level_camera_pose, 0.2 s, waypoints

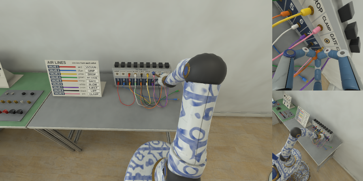R 196 585 644, 1 64 76, 88 -37 31, 8, tips 0 -14 132, 7 4 129, -12 8 133. Base. Head 0 48. Camera 1594, 0 74 67, 100 0 0
R549646411501564576588463531008t500500500i500500500m500500500 B500500500 E500500

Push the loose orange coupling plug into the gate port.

R549646414501564576588463530000t500507496i496498498m509494493
